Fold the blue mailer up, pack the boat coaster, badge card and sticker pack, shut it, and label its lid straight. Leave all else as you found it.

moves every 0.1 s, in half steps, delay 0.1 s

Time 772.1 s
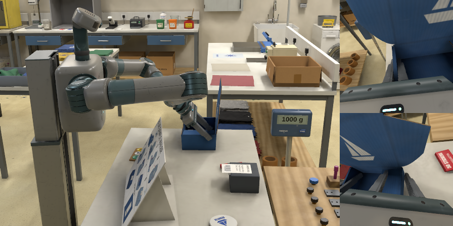C519 R545690706567573515491528404060e519604622 L552703762579561492490500401009e460636838

R506546474454506463500
R509554464465504469500
R508544466478502479500
hold
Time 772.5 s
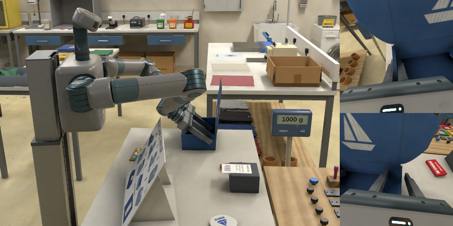C519 R546696704581559495490505401061e519609643 L552704762579561492490500401009e460636838

R500510489
hold
hold
hold
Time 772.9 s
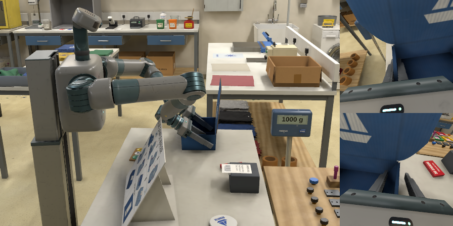C519 R546699702584554492490501401061e518612645 L552703761579561492490500401009e460636838

R498500496498500501460
R499500498500500500460
R500498496500500500460
R504500488497502499490
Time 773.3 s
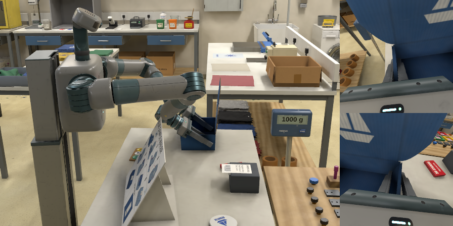C519 R546699703583555493491501400027e518612646 L552703760579560491488500401009e460636838

R502500488496502500490
R501500491496502500490
R501500491496502500490
R501502493498502501491
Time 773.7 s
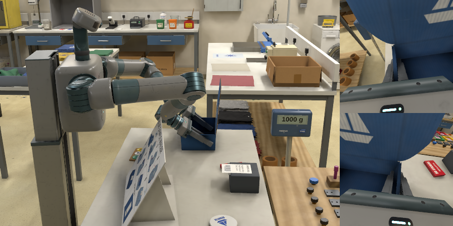C519 R546699702584554493490501400018e518612645 L552703761579561491489500401009e460636838

R500502494497502499491
R500502496498502501492
R500500496496500500493 L502502504
R499500498496500502494
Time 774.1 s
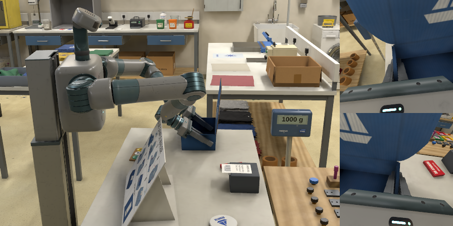C519 R546699701584554492490502401012e518612645 L552704761579561492489500401009e460636838

R499500498498500501495
R499500498498500501495
R499500498498500501495
hold
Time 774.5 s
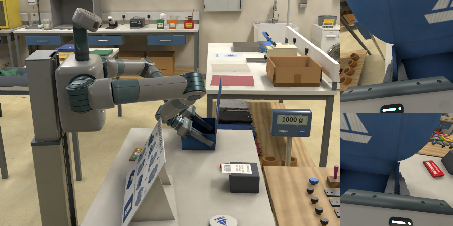C519 R546699701584554492490501401010e518612645 L552704761579561492489500401009e460636838

hold
R498512496500500500508 L501502502500502489521
R500520494 L503500501499502487500
R501528493 L504488500499500481500
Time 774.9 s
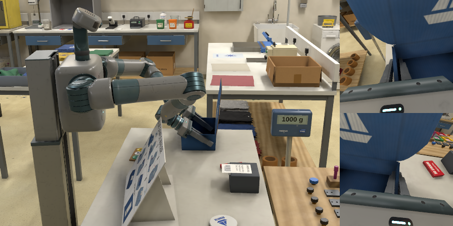C519 R546700701583555491490500401010e518612645 L552703761579560492489500401030e460636838

R501530493500500500500 L504472500497500477500
R501536493 L490446502499500492500
R504536494 L474420506500502511500e487436521
R506536493 L461406516502502532500
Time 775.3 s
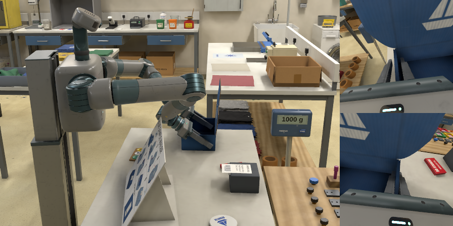C519 R546702701581558492490500401010e519613644 L551698762582556492490500400030e459637839

R508532492 L453408528503502544500
L449424554504500552500
L446440574506500556500
R509526485494506481506 L449454601508498555500
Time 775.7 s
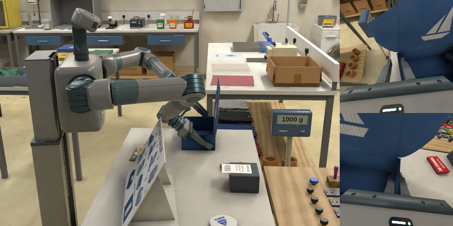C519 R545704703579561496494503400012e519613642 L544685766567574492488499401035e456621842

L450460625509496553500
L446472616505500554500
L454478602504500552500e475460508
R508524488 L466484570503502538500e486474504
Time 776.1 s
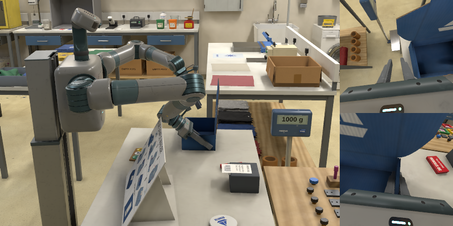C519 R545704702578562493491501400010e519613642 L536680785543590496490500401030e448611846

L479490539503500523500
L491496515
hold
hold
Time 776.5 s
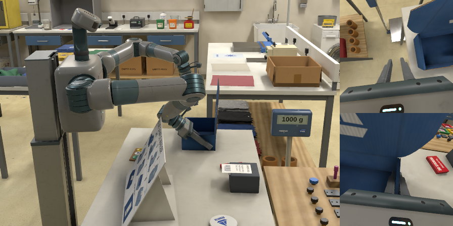C519 R545704702578562493491501400010e519613643 L533678792531595497489500401030e446608847

hold
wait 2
L504500498
hold
hold
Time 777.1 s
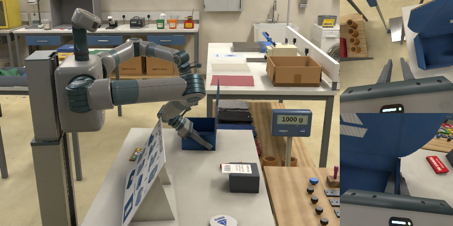C519 R545704702578562493490501400010e519614643 L533679792530595497490500401030e447607847

hold
hold
R511498491496500480521
R512476493
R500468496
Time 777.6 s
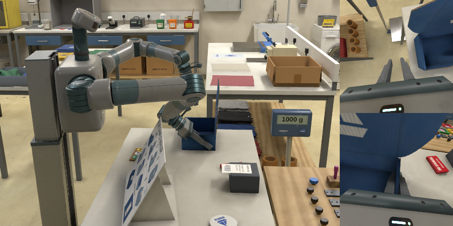C519 R545704702578562493490500400024e519613643 L533679792530595497490500401030e447607847

R483472501
R473480503
hold
hold
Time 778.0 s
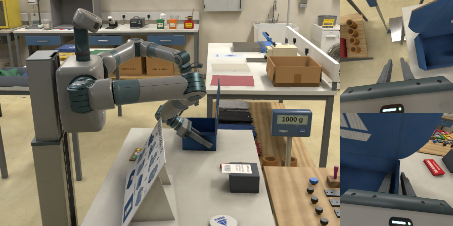C519 R544700702583556492490500400031e518612646 L534679792530595497490500401030e446607847

R499498498501500497500
hold
hold
R497494499 L497494499
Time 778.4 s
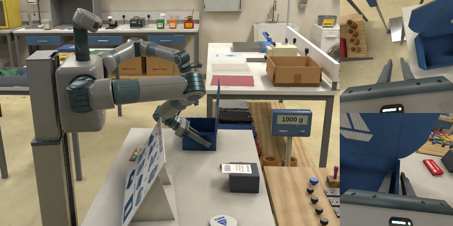C519 R544700702584554492491500400031e518613646 L534679792530595497490500401030e446607847

R497482499e499480503 L497480499e503482501
R497462499e499460503 L497462499e504462498
R498444496e501446502 L498444496e502450499
R497438497e500440500 L497438497e502444499
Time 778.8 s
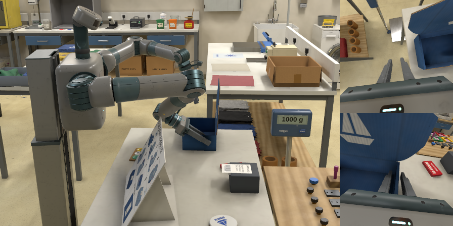C519 R544696702584554492491500400031e518610647 L533675793530595497490500401030e446605847

R498440496e499444498 L497438497e502446499
R499452498e500454500 L499450498e504452498
R499470498e501472502 L499468498e504466498
hold
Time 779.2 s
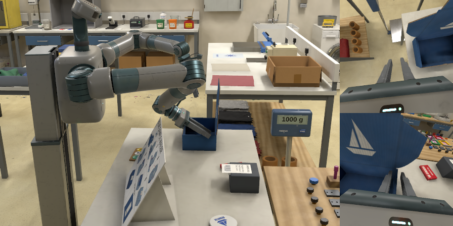C519 R544687702584554492491500400031e518600647 L533666792530595497490500401030e446596847

hold
hold
hold
R471466482502500514540 L471510462503518501540
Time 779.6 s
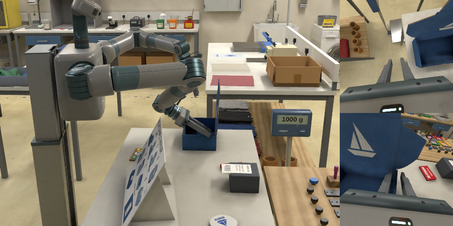C519 R544686702584554492491500400031e518599647 L533665792530595497490500401030e446594847

R443436463502500532540 L445522425506534504540
R422412448505500543540 L422532396509546505537
R413404441505500548540 L415536384509550507500
R411402437506500550540 L412538383508552508500e544500480
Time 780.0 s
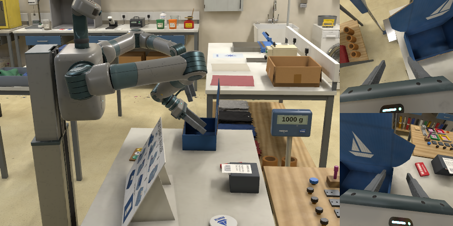C519 R535677696574567493490500400089e519590639 L525669781528596495472503404082e448594846

R414404434504500550516 L415538384508554508500e557500470
R429418417504500546500 L413538385508554508500
R445438395504500542500 L413538385508554508500
R474468374502500532500 L413538385508552508500
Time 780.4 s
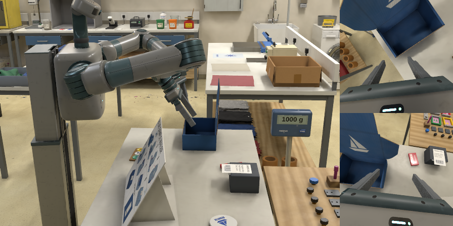C519 R523663685554584495491500400120e515575619 L512675763522597492445506417082e456595842

R495492363503500523500 L415536384508552510500
R511508359501500517500e443516327 L412538383508552514500e606508421
R517514359502500514500e432524331 L413538385508554520500
R521516357501500513500e421524342 L414538386510554524500
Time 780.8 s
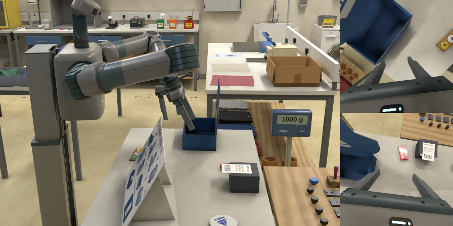C519 R522661664542591496491500400120e508573590 L498682744514599492423506436082e470596833

R519518358501500513500 L414536386510554524500
R519518358500500511500 L414536386510552520500
R521518357500500511500 L414538386509552516500
R521518359500502511500e401536381 L414538386509552511500
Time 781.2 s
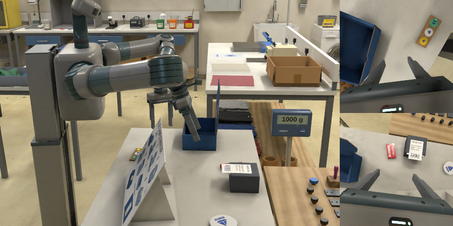C519 R526664641536593497491500400120e494578565 L484688726500600496407498462082e489598813

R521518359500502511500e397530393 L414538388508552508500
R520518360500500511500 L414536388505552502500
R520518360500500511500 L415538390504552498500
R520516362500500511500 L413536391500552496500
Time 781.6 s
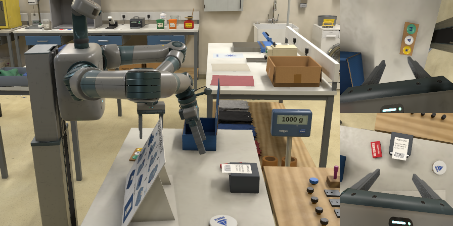C519 R530668618529596498491501400120e477583546 L471694708496600501401496491082e505605786

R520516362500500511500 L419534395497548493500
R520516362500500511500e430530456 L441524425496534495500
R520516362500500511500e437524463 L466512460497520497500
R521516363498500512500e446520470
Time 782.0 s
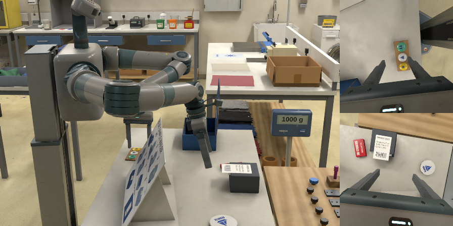C519 R533671595523597499491501400120e462589535 L460700692499600502401499515082e510612757

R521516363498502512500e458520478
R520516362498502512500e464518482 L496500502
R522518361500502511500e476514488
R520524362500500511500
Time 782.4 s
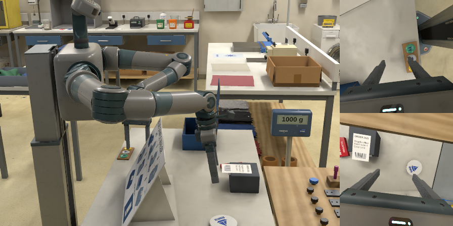C519 R537674573516599499491501400120e454593531 L459700691499600501402499517082e510614755

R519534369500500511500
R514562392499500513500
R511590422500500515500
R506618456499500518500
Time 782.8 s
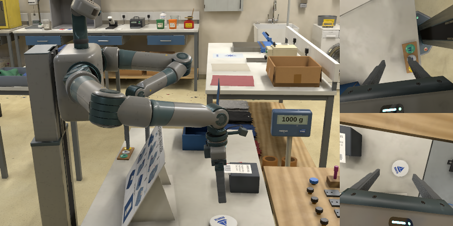C519 R540681552509600500491501400120e453595530 L458700691499600501402499517082e511614755

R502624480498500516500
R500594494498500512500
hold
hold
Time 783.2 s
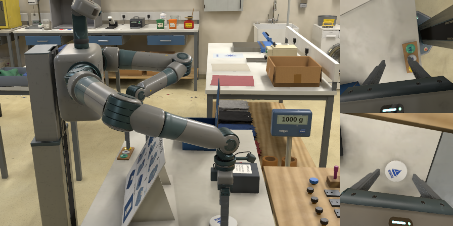C519 R541699548500600500491500400120e462600534 L459700691499600501402499517082e510614755

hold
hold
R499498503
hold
